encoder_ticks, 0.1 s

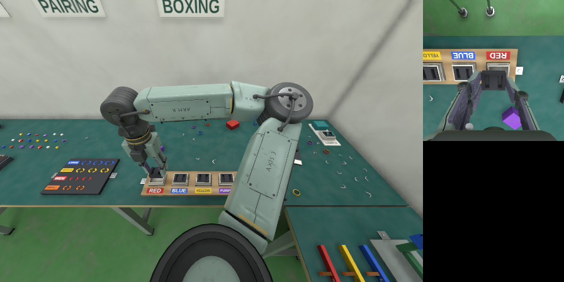R joints 35 110 -74 128 -65 90 96, 517 195 90, 0 -1 -100, 1 100 -1, 46. Torso joints 574. Base. Head 0 45. Camera 237 0 506, 71 0 -71, 0 -100 0
2445,3298,1202,3501,1313,3075,3141,46,574,0,0,2048,2047,2560

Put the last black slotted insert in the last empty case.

2426,3294,1187,3495,1300,3064,3144,44,575,0,0,2048,2047,2559
